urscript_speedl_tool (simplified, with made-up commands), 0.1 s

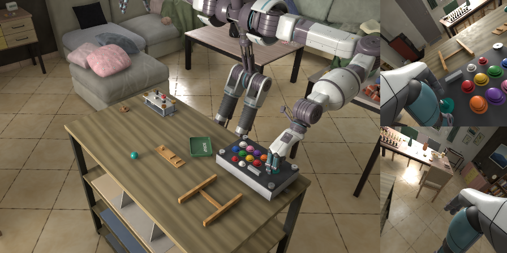R -309 550 1866, 1 100 0, -97 1 -25, 119, tips 21 -14 152, 30 130 154, 6 130 155. L 344 885 927, -1 100 -1, 71 1 70, 29, tips 22 -24 153, 22 -93 154, 8 -54 91. Base. Camera 1862, 0 60 80, 100 0 0

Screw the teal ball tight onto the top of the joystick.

right: speedl(in_tool([0.000, 0.000, 0.000, 0.00, 0.00, 0.00]), a=5)
right: rq_move(0)
right: set_thumb([0.000, 0.000, 0.000])
right: set_index([0.000, 0.000, 0.000])
right: set_middle([0.000, 0.000, 0.000])
left: speedl(in_tool([0.005, -0.005, -0.001, 0.00, 0.00, 0.00]), a=5)
left: rq_move(194)
left: set_thumb([0.000, 0.000, 0.000])
left: set_index([-0.001, 0.011, 0.003])
left: set_middle([0.003, 0.003, 0.012])
set_base([0.000, 0.000, 0.00])
